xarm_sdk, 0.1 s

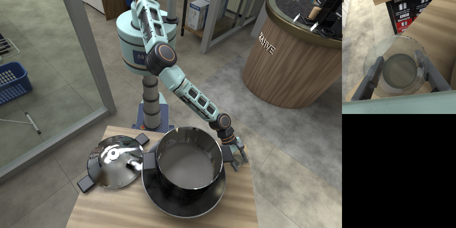R 725 475 27, 65 49 -58, 60 -80 1, 62. Camera 1029 105 815, -60 5 -80, 1 100 5
arm.set_servo_cartesian([725.2, 475.4, 27.1, 179.3, -54.9, 37.8])
arm.set_gripper_position(663)

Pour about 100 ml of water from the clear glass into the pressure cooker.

arm.set_servo_cartesian([725.5, 475.4, 26.5, 179.2, -54.9, 37.8])
arm.set_gripper_position(850)
